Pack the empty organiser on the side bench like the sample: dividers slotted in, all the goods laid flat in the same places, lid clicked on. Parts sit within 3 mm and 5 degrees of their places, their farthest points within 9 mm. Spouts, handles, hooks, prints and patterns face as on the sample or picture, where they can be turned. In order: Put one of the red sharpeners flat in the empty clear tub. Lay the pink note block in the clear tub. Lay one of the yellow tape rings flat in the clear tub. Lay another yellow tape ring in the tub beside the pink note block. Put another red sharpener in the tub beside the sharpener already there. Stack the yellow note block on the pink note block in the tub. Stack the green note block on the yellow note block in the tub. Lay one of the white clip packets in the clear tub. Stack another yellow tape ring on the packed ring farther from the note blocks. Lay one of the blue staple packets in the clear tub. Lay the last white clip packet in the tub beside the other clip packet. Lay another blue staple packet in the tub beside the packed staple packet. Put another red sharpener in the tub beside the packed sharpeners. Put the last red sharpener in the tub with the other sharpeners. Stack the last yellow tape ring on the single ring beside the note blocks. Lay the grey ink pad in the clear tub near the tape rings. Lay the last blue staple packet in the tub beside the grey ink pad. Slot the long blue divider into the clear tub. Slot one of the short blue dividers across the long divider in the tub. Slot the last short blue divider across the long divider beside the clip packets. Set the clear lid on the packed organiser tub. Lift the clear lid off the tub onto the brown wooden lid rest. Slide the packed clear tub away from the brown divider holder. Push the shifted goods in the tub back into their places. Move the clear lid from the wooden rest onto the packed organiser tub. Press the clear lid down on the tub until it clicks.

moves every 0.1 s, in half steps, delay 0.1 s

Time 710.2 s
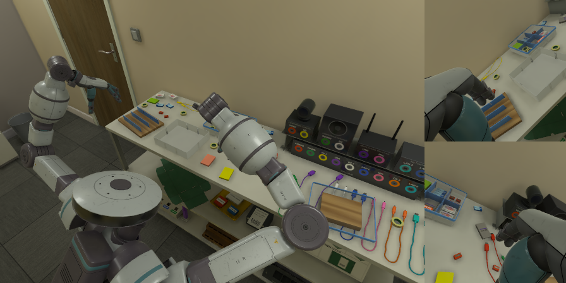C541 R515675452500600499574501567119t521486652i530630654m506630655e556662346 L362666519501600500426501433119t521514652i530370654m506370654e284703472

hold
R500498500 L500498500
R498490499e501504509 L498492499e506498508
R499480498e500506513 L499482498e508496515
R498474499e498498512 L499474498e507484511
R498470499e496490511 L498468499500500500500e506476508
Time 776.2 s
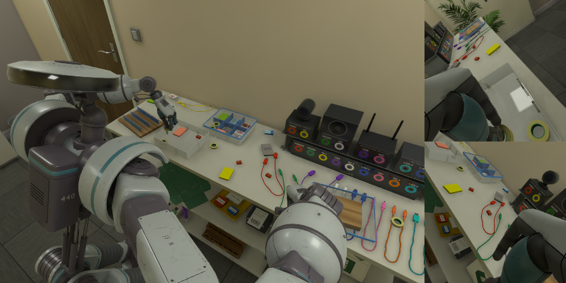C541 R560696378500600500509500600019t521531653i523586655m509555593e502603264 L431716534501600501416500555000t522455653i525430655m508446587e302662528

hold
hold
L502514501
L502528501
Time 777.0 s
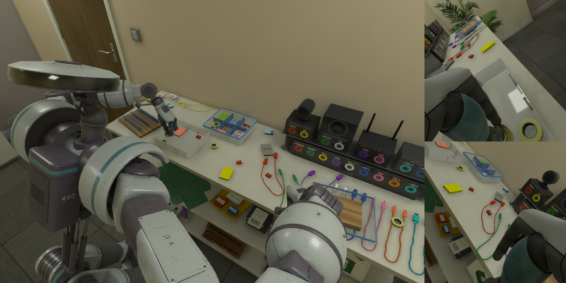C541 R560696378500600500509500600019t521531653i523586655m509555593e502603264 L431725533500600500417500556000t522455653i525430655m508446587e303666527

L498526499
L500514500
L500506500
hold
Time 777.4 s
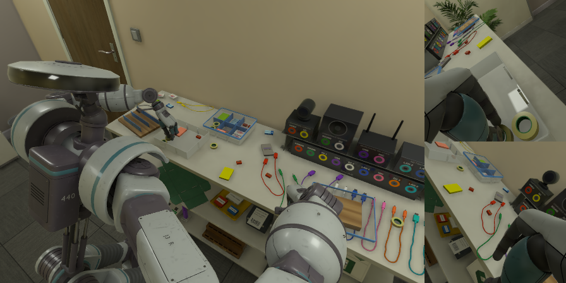C541 R560696378500600500509500600019t521531653i523586655m509555593e502603264 L431731533501600500417501556000t522455653i525430655m508446587e303668526

L500500500
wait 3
L499500502t500497499i500503499m500500499
Lt500499500i500501500
Lt500501500i500499500m500500501
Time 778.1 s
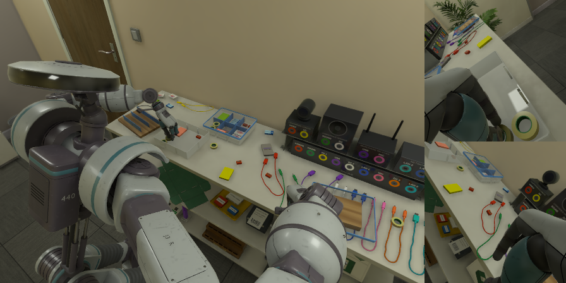C541 R560696378500600500509500600019t521531653i523586655m509555593e502603264 L431731533501600501417500556000t522455653i525430655m508446586e303668526

Lm500500501
Lt500501500i500499500
Lt500501500i500499500
Lt500503500i499497500
Lt501504500i500497500
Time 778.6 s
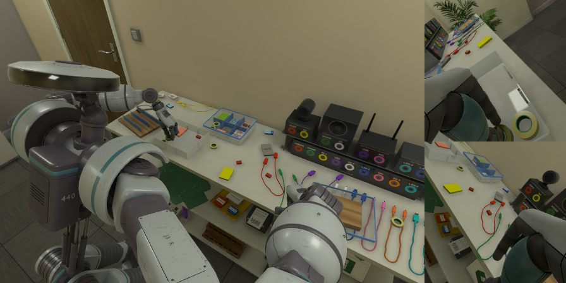C541 R560696378500600500509500600019t521531653i523586655m509555593e502603264 L431731533501600501417500556000t521456653i524428656m508446587e303668526

Lt500502500m500500502
Li500498500m500500503
hold
Lm500500503
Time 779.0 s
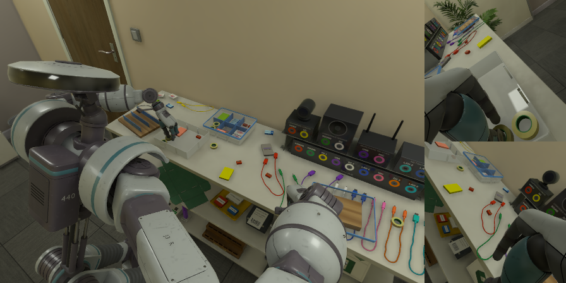C541 R560696378500600500509500600019t521531653i523586655m509555593e502603264 L431731533501600501417500556003t521459653i524426655m508446589e303668526

Lm500500503
hold
Li500501500
L500498500m500500501
L500488500
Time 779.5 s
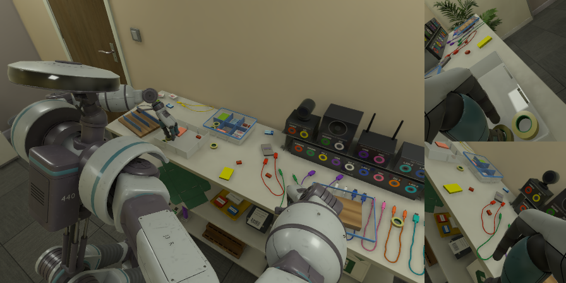C541 R560696378500600500509500600019t521531653i523586655m509555593e502603264 L431731533501600501417500556003t521459653i524425655m508446592e303668526

L500476500
L498454506500502500500e498478506
L496438513500504500500e501472509
L492440533500514500500
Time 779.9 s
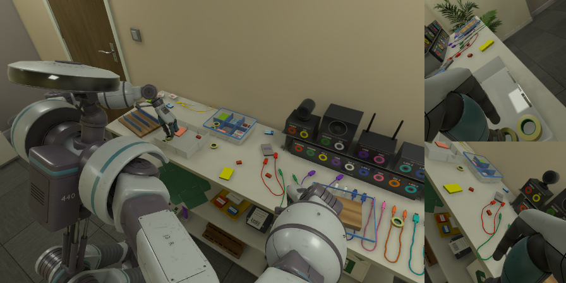C541 R560696378500600500509500600019t521531653i523586655m509555593e502603264 L431724534501600501417501556003t521459653i524426655m508446593e303666527

L485454556500526500500i500499500
L479470588499538502500t500504500i499496500
L472486611499546502500t500506500i499494500
L470496625499552502500
